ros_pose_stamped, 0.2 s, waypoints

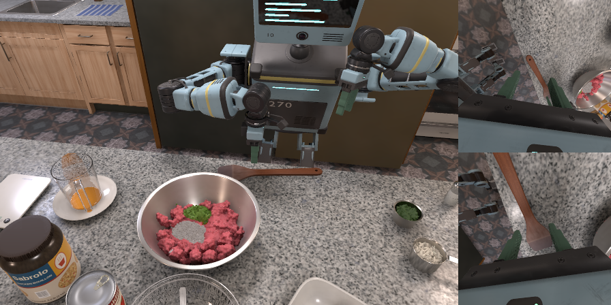R 454 -116 102, 4 1 -100, 100 3 4, 56. L 376 148 251, 23 -14 -96, 84 -48 27, 58. Camera 1286 -37 798, -76 -15 -64, -18 98 -2
right_pose: {position: {x: 0.4536, y: -0.1157, z: 0.1018}, orientation: {x: 0.695, y: 0.718, z: 0.017, w: 0.012}}
right_gripper: {position: 0.0563}
left_pose: {position: {x: 0.3762, y: 0.1483, z: 0.2515}, orientation: {x: 0.857, y: 0.497, z: 0.067, w: 0.119}}
left_gripper: {position: 0.0580}

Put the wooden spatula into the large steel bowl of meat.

right_pose: {position: {x: 0.4273, y: -0.0593, z: 0.0818}, orientation: {x: 0.636, y: 0.769, z: -0.034, w: 0.040}}
left_pose: {position: {x: 0.3760, y: 0.1491, z: 0.2530}, orientation: {x: 0.857, y: 0.497, z: 0.068, w: 0.119}}
